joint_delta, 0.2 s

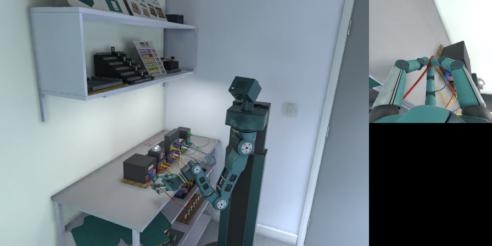R joints 51 12 140 6 -99 81, 311 -398 923, 4 -92 -40, -87 -22 44, 6, tips 0 -12 151, 9 5 150, -11 6 151. Torso joints 520. Base. Camera 1421 218 1671, -88 -36 -30, -39 92 4

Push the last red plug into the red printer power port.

R501500500500500500494t500515491i485491490m518488489 B500500500
